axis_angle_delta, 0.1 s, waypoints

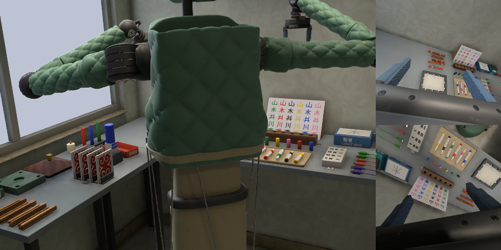R 436 -644 556, 1 0 -100, 0 100 0, 110. L 660 19 558, 49 -70 -52, -71 -67 22, 110. Base. Camera -1462 374 771, 93 -22 -28, -24 -97 -5

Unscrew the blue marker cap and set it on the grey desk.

right position: 0.1 -0.1 -0.6; rotation: 0.34 -0.16 0.93 1.4
left position: 0.1 0.0 0.0; rotation: -0.81 -0.58 -0.03 0.1
base: 0.0 0.0 -0.1
